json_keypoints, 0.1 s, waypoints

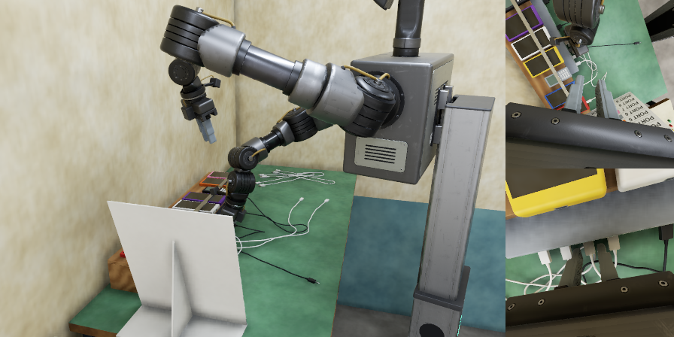R 564 74 49, 29 8 -95, 26 -97 0, 24. L 528 185 422, -13 -29 -95, -91 41 0, 20. Base. Camera -182 1120 732, 49 -81 -33, -86 -52 0
{"right": {"points": [529.3, 64.4, 163.8, 557.9, 95.1, 49.3, 569.2, 52.7, 49.2]}, "left": {"points": [542.9, 219.7, 536.2, 509.6, 193.4, 422.2, 545.9, 177.2, 422.3]}, "base": [0.0, 0.0, 0.000]}

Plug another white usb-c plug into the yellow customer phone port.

{"right": {"points": [518.6, 41.9, 193.9, 543.7, 75.5, 79.3, 559.6, 34.6, 79.2]}, "left": {"points": [542.4, 219.1, 536.1, 508.9, 192.8, 422.1, 545.3, 176.8, 422.0]}, "base": [0.1, 0.0, 0.000]}
